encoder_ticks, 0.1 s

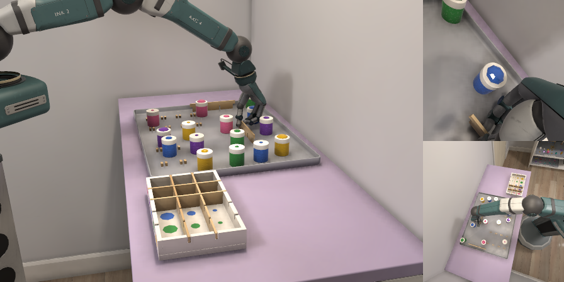R joints 36 70 54 41 0, 613 -387 25, -30 22 -93, 75 -55 -37, 1, tips 13 27 125, 20 45 119, 5 42 112. Torso joints 659. Base. Camera -596 -1022 504, 79 49 -37, 52 -85 -2
2461,2840,2663,2518,2051,1,13,27,125,20,45,119,5,42,112,659,0,0,2048

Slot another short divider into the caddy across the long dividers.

2461,2833,2666,2522,2051,0,13,30,125,20,45,119,5,42,112,659,0,0,2048
